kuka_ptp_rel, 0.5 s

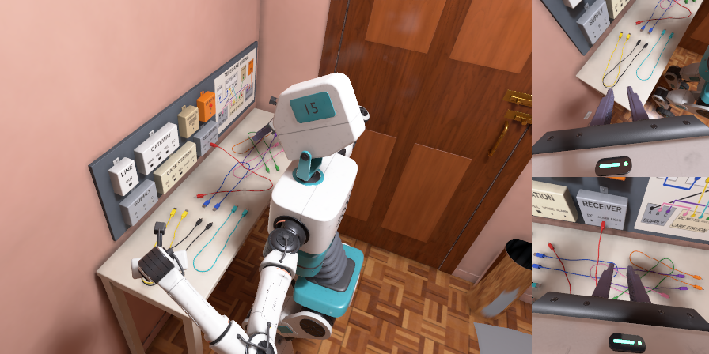R joints 84 95 -58 139 -98 77 45, 415 -349 175, 64 2 -76, 3 -100 0, 31. L joints 99 106 -64 110 -56 96 -34, 328 419 231, 38 -45 -81, -76 -65 0, 31. Torso joints 247. Base. Camera -148 877 1117, 29 -70 -66, -90 -43 6

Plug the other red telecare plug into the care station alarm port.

R: PTP_REL {A1 -5.31, A2 -13.73, A3 -2.74, A4 -6.19, A5 -8.68, A6 -6.47, A7 -3.20}
L: PTP_REL {A1 0.05, A2 0.12, A3 0.04, A4 0.08, A5 0.06, A6 0.03, A7 -0.02}
